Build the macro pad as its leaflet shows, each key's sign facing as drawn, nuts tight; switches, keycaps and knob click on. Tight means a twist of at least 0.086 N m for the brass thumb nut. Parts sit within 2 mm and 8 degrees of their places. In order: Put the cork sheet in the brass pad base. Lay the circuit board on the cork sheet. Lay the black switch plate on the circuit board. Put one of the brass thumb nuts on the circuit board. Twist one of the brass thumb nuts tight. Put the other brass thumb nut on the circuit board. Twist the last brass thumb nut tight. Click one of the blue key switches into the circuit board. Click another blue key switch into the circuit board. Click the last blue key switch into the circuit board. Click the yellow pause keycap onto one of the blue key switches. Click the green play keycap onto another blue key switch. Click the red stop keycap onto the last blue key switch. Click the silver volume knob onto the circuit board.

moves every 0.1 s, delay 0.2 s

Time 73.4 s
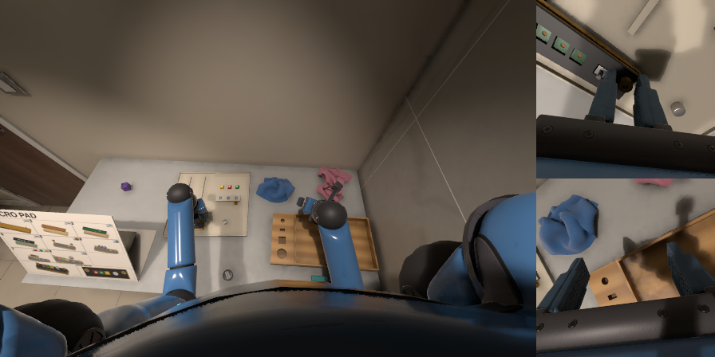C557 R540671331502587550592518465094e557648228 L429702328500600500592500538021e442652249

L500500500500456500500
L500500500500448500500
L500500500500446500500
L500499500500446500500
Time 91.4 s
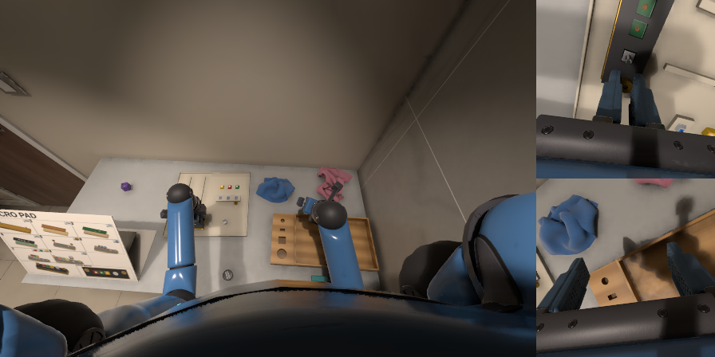C557 R540671331502587550592518465094e557648228 L429702328500600500487500599015e442652249

L500499500500514500500
L501499500500515500500
L500500500500499500500
hold
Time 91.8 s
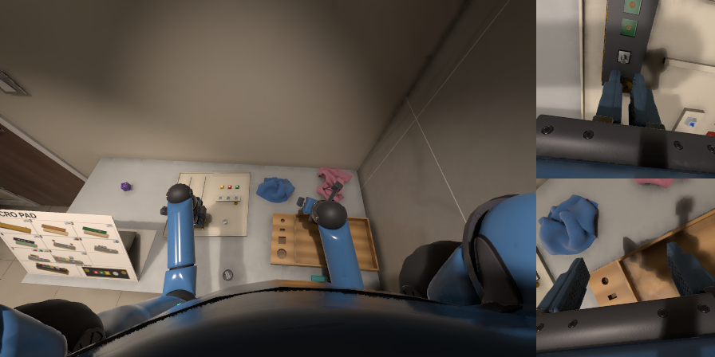C557 R540671331502587550592518465094e557648228 L429702328501600500504500600014e442652249

hold
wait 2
L500500500500500500510
hold
hold
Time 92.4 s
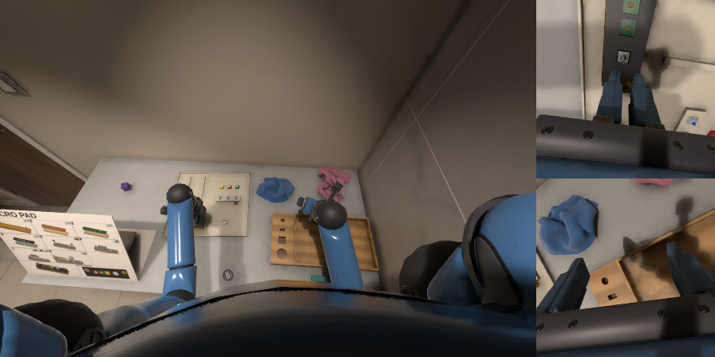C557 R540671331502587550592518465094e557648228 L429702328501600500504500600014e442652250

hold
hold
hold
hold
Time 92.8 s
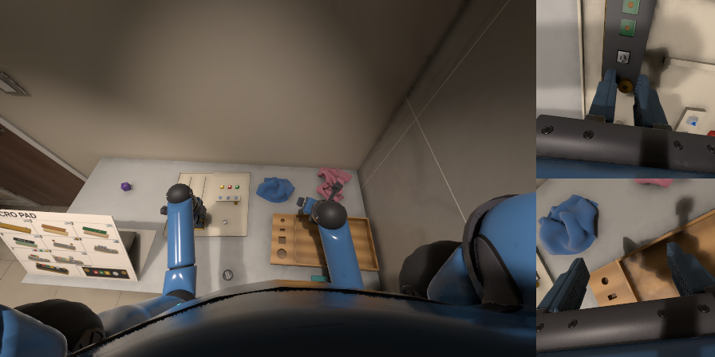C557 R540671331502587550592518465094e557648228 L429702328501600500504500600024e442652249

L500500500500498500500
hold
hold
hold
hold
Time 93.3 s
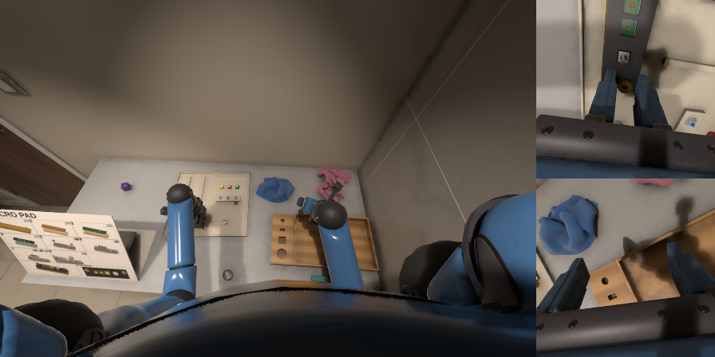C557 R540671331502587550592518465094e557648228 L429702328501600500502500600024e442652250

hold
L500499500500500500493
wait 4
L500500499500500500493
hold
hold
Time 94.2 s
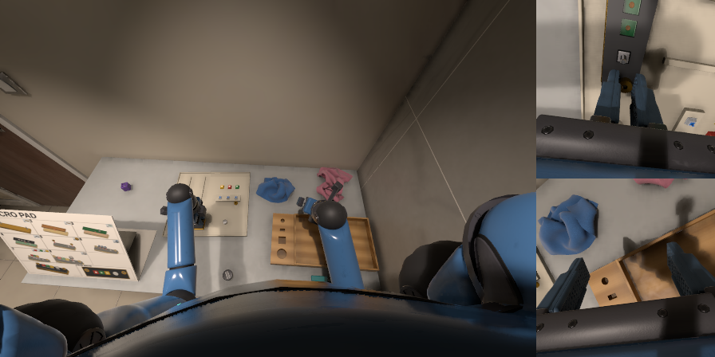C557 R540671331502587550592518465094e557648228 L429702328501600500502500600017e442652250

hold
L500500500500500500495
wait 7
L500500500500501500500
L500500500500505500500
L500500500500509500500
L500500500500500500500
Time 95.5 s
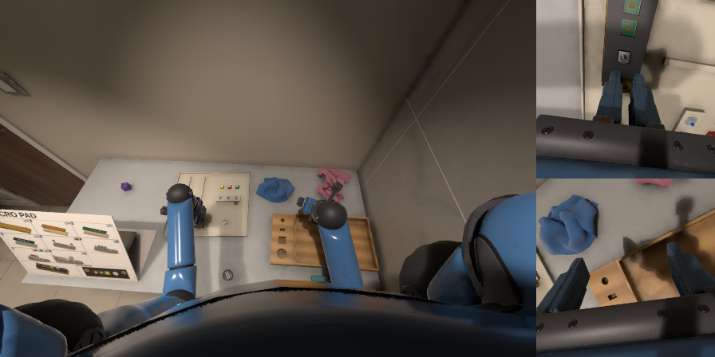C557 R540671331502587550592518465094e557648228 L429702328501600500503500600014e442652250

hold
hold
hold
hold
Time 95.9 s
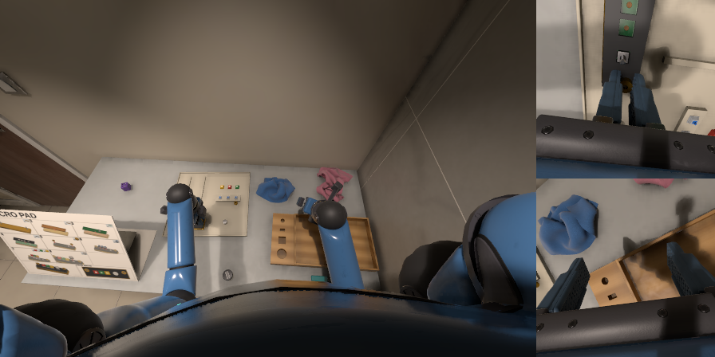C557 R540671331502587550592518465094e557648228 L429702328501600500505500600014e442652250

L500500500500500500510
hold
hold
hold
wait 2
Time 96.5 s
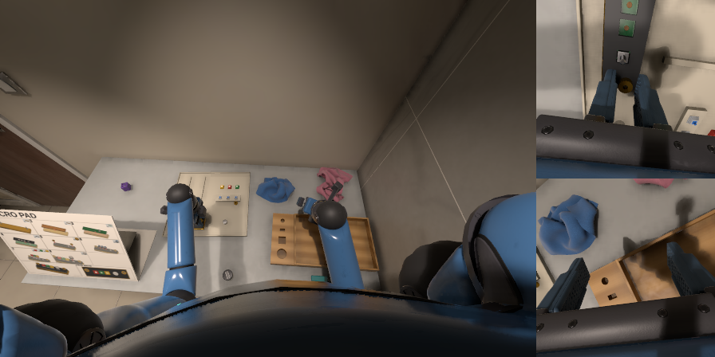C557 R540671331502587550592518465094e557648228 L429702328501600500505500600024e442652250

L501495500500499500500
L503490502500496500500
L509488506500488500500
L516489510500478500500
L525493515500468500500
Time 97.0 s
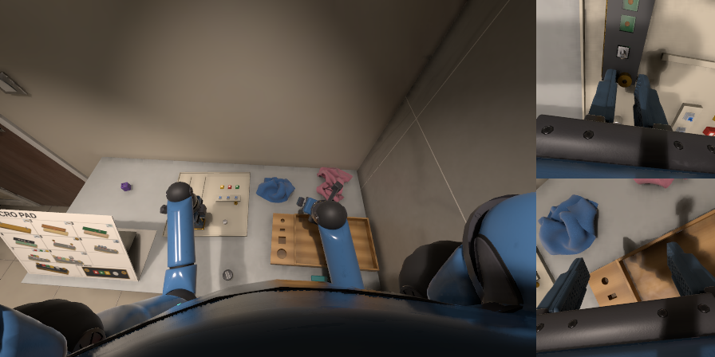C557 R540671331502587550592518465094e557648229 L431698329500600500496500600024e442651251

L531498519500460500500
L533500521500456500500
L534500521500455500500
L534500521500455499500
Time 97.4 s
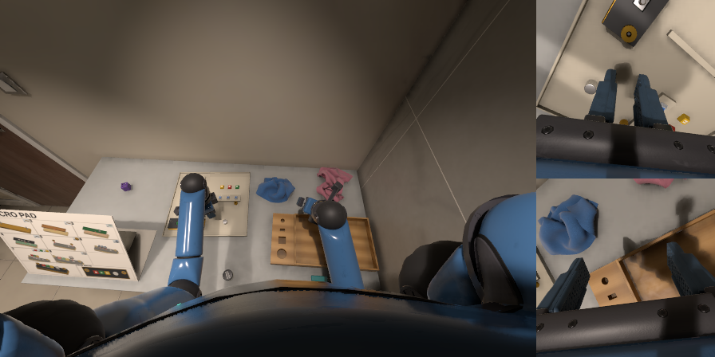C557 R540671331502587550592518465094e557648228 L442697336500600500449500586024e443651256

L533501520500455499500
L529504518500460500500
L524507515500467500500
L517508510501477499500
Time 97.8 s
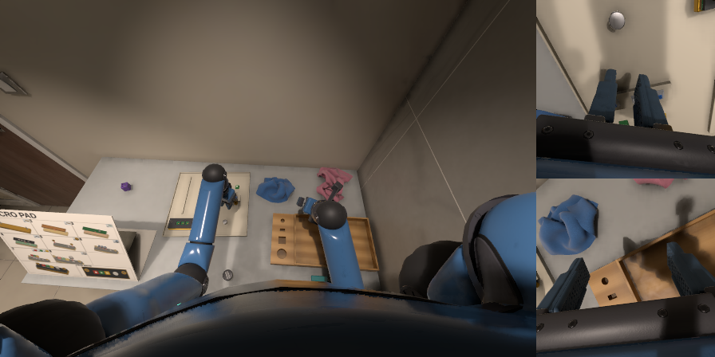C557 R540671331502587550592518465094e557648228 L458698346499600500404499528024e448648267

L509507505501488499500
L503503502500495500500
hold
hold
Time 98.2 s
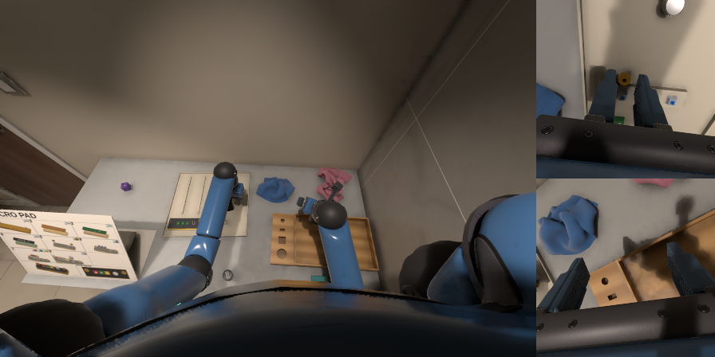C557 R540671330502587550592518465094e557648228 L463701349500600500400500506024e449647270

hold
hold
L500500500
L500501500
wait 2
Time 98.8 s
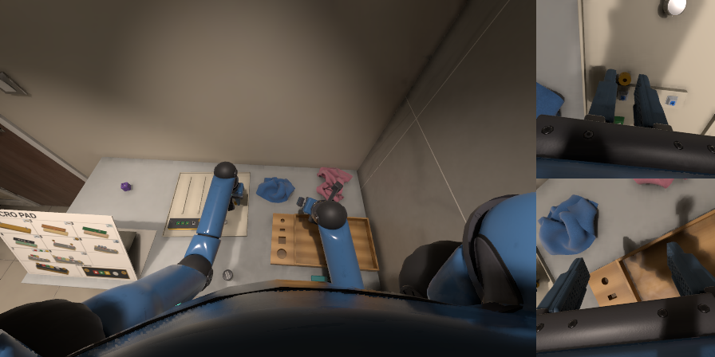C557 R540671331502587550592518465094e557648228 L463701349500600500400500505024e449647270

hold
L500503500
L500507499
L500511499
L500513500501500499500
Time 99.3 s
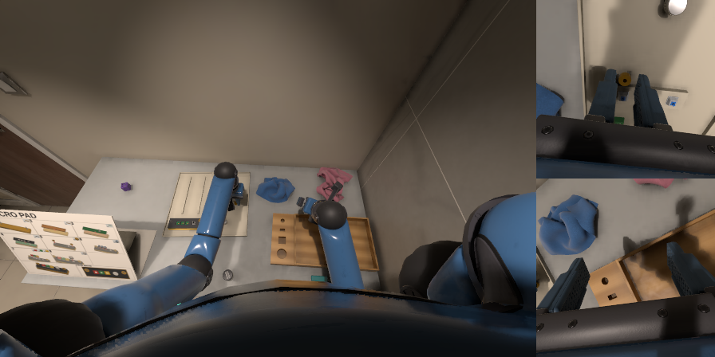C557 R540671331502587550592518465094e557648228 L463701349500600500400500505024e449647270

L500510500
L500506499500500500500
L500502500
hold
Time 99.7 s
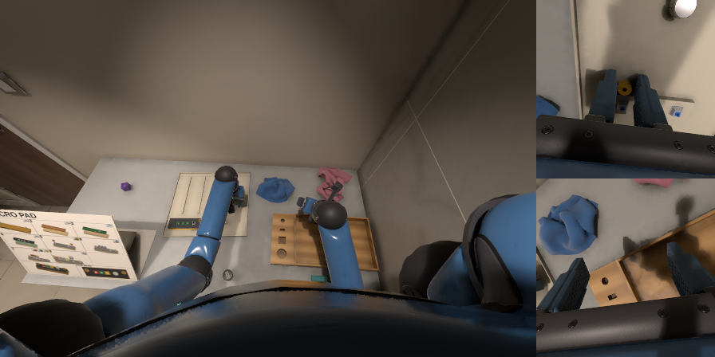C557 R540671331502587550592518465094e557648228 L463707349500600500400500505024e449647270

hold
L500500500500500500476
hold
hold
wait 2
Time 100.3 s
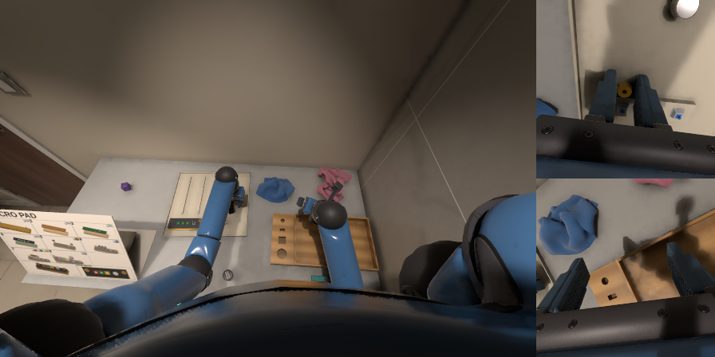C557 R540671331502587550592518465094e557648228 L463707349500600500400500505024e449647270

hold
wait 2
L500494499
L499488499500499500500
L495480498500493500500
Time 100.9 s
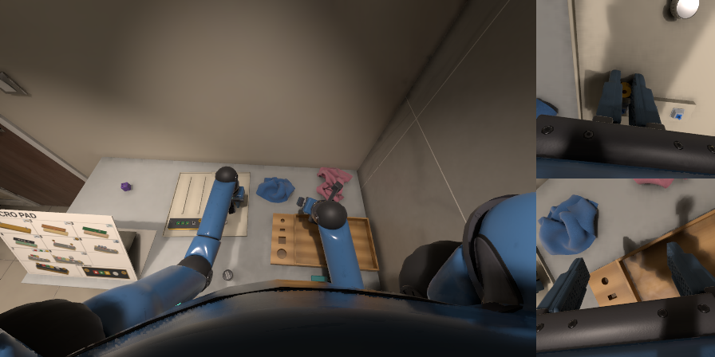C557 R540671331502587550592518465094e557648228 L463707349500600500400500505014e449647270

L491474497500485500500
L484479494500473500500
L477487491499463500500
L474494489499457500500
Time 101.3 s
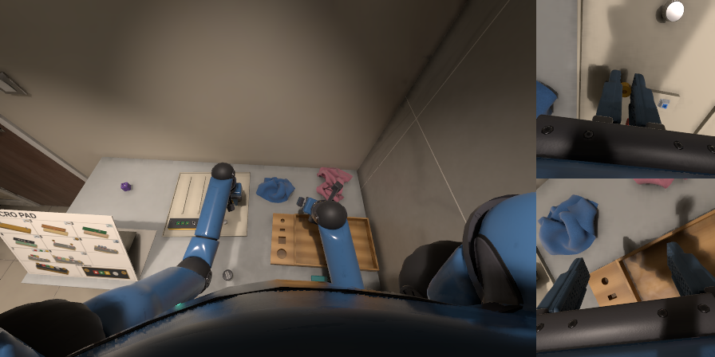C557 R540671331502587550592518465094e557648228 L460697348500600501401500488014e448647268

L472499489500454500500
L471500489500453500500
L472500489500453500500
L472500489500453500500
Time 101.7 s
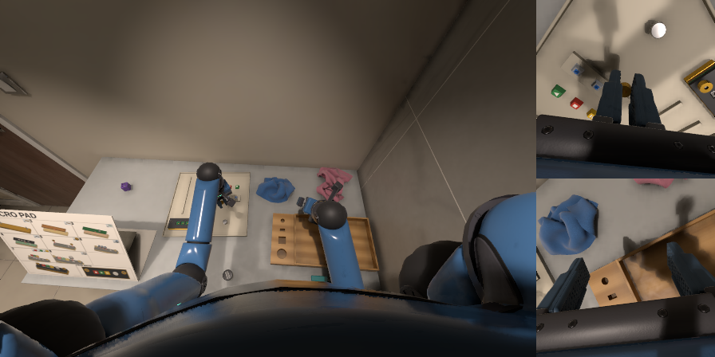C557 R540671331502587550592518465094e557648228 L450695344500600500424501435014e445649264

L472500489499453500500
L472500489499453500500
L471501489500453501500
L471500489500452501500
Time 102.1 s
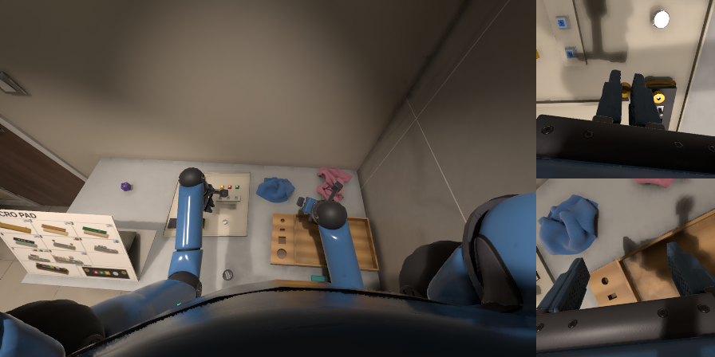C557 R540671331502587550592518465094e557648228 L437695339501600500487500401014e442650260

L472499489500452500500
L472500489500453500500
L472500489499453500500
L472500489499453501500
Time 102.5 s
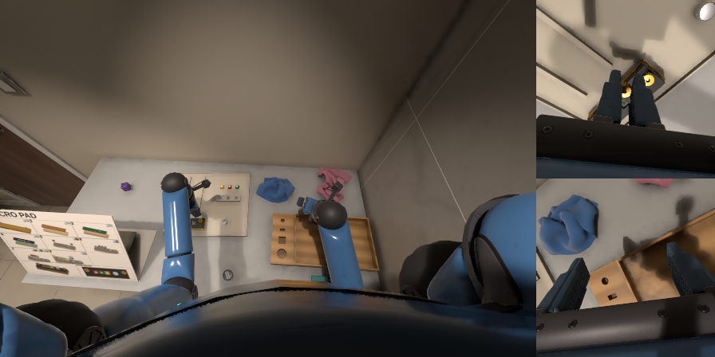C557 R540671331502587550592518465094e557648228 L424695334501600500557500418014e440650257

L472500490500454501500
L474501490500457500500
L477502491500461500500
L484504494500472501500
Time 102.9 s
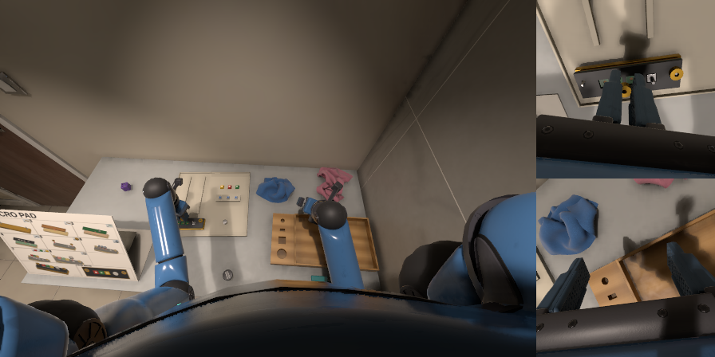C557 R540671331502587550592518465094e557648228 L410696328501600500599499485014e438651255

L491505496499483501500
L496503498499492500500
L499500500500498500500
hold
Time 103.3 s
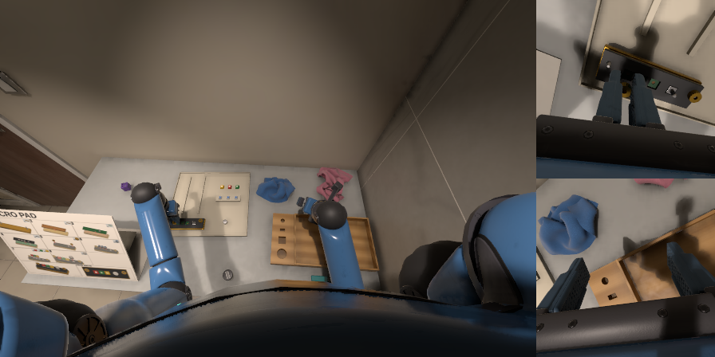C557 R540671331502587550592518465094e557648228 L404698326500600500597500523014e437651255

L500500500
hold
L498500501
L495500503
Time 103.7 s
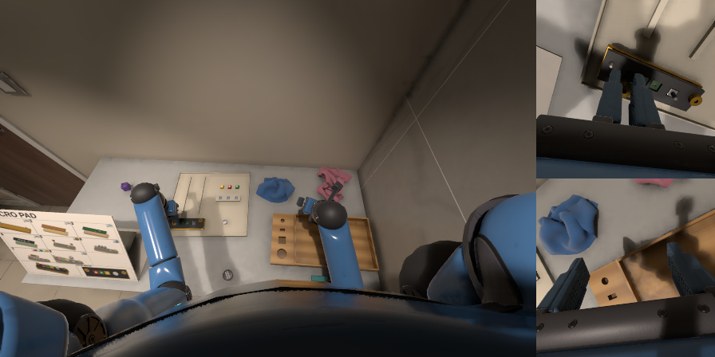C557 R540671331502587550592518465094e557648228 L404698326500600500597500523014e437651255

L490500505
L488501507
L489501507
L492500505
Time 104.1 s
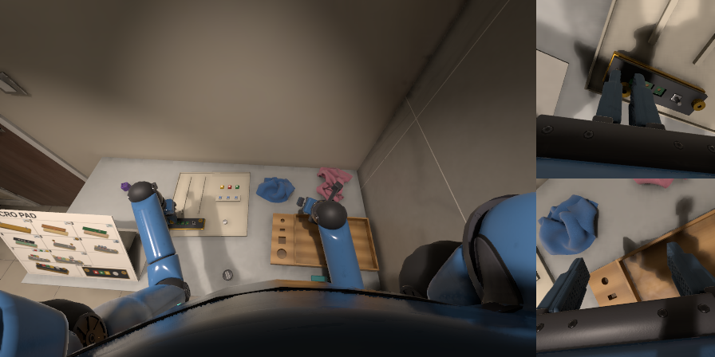C557 R540671331502587550592518465094e557648228 L400698328500600500597500523014e435650257

L496501502
L499503501
L500505500
L500506500
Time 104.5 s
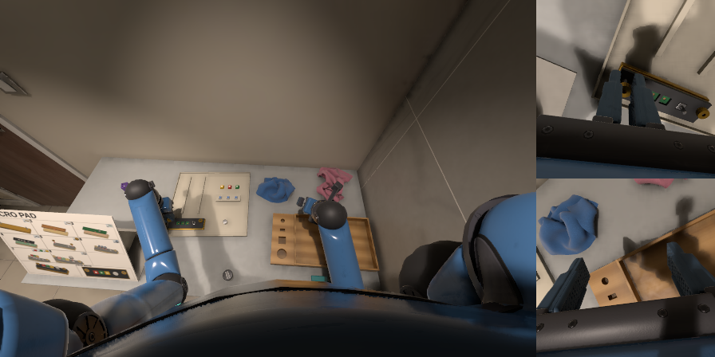C557 R540671331502587550592518465094e557648228 L398699330500600500597500523014e434649259

L500505500
L500503500
hold
hold
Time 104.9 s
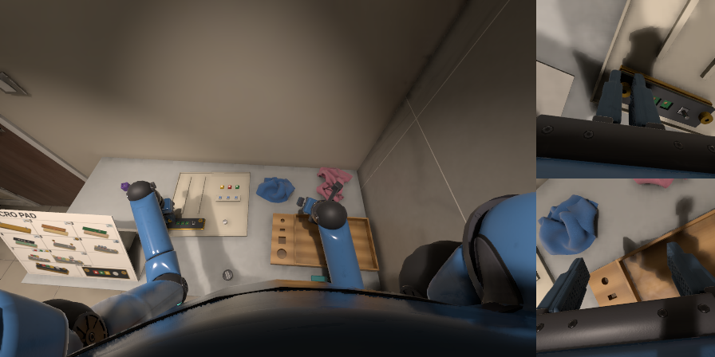C557 R540671331502587550592518465094e557648229 L398701330500600500597500523014e434649259

L500500500
hold
hold
hold
L500500500500500500510
L500500500500500500508
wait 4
